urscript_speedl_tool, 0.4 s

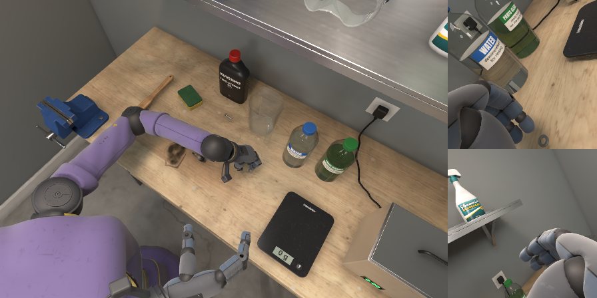R -18 478 74, 24 30 92, 97 -14 -20, 83, tips 17 -11 104, 26 92 107, 7 92 107. L 68 833 355, 1 100 1, -94 1 -34, 19, tips 17 -22 105, 26 -57 107, 7 -57 107. Camera 891, -1 89 45, 100 1 0

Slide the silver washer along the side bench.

speedl(in_tool([0.000, 0.000, 0.000, 0.00, 0.00, 0.00]), a=5) # right
rq_move(0) # right
set_thumb([0.000, 0.000, 0.000]) # right
set_index([0.000, 0.000, 0.000]) # right
set_middle([0.000, 0.000, 0.000]) # right
speedl(in_tool([0.005, -0.006, 0.012, -0.01, 0.00, 0.00]), a=5) # left
rq_move(196) # left
set_thumb([0.000, 0.000, 0.000]) # left
set_index([0.000, 0.000, 0.000]) # left
set_middle([0.000, 0.000, 0.000]) # left
